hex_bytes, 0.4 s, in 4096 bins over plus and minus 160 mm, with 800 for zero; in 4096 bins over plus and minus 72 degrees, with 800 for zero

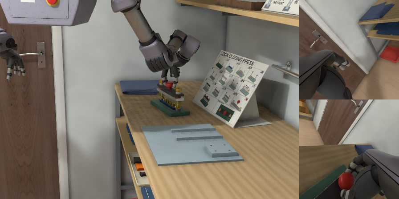R 105 463 1934, 0 100 0, -69 0 73, 34, tips 13 25 124, 23 74 125, 5 73 125, -12 43 56, -28 40 51. L -606 415 1860, 0 100 0, -21 0 -98, 96, tips 15 12 123, 26 -105 124, 5 -106 125, -16 -106 122, -40 -102 103. Base. Camera 589, 0 27 96, 100 -1 0

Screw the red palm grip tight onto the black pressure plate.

8008008008008007F18B17BA71782980F88880E800887811800800800800800800800800800800800800000800800800800800800800800800800800800800800800800800800
